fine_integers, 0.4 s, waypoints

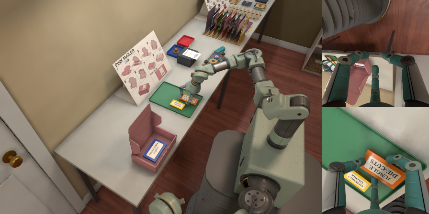R 457 -452 23, 29 -4 -96, -95 14 -29, 57, tips 0 -34 145, 34 16 145, -34 16 146. L 317 264 175, 6 -37 -93, -16 91 -38, 35, tips 0 26 147, 23 -13 147, -22 -13 146. Base. Camera 228 570 1105, 24 -62 -75, -93 -36 0
45668,-45220,2308,-19129,22185,-3242,5713,0,-3372,14456,3424,1637,14536,-3426,1649,14551,31746,26430,17509,-2660,30405,-5950,3542,0,2573,14667,2252,-1267,14666,-2207,-1287,14641,0,0,0

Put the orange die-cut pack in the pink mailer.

45686,-45253,2240,-19110,22155,-3249,5789,0,-3981,14709,3295,1806,14660,-3308,1735,14683,31758,26421,17521,-2664,30406,-5955,3594,0,2597,14675,2286,-1276,14677,-2255,-1321,14664,-4,4,-1
